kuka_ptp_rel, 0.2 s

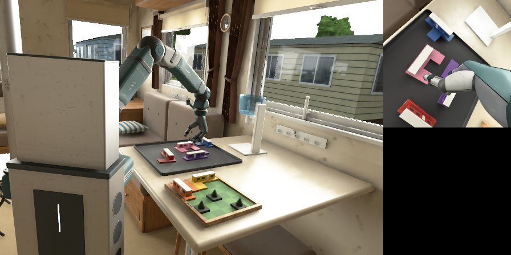R joints 36 32 92 56 24, 482 -274 80, -30 52 -80, 40 -69 -60, 0, tips 70 36 112, 21 41 116, 5 43 114. Torso joints 474. Base. Camera -710 -370 449, 97 8 -25, 10 -99 7

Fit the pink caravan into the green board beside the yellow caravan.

PTP_REL {A1 -3.22, A2 4.46, A3 -7.05, A4 2.95, A5 4.16}
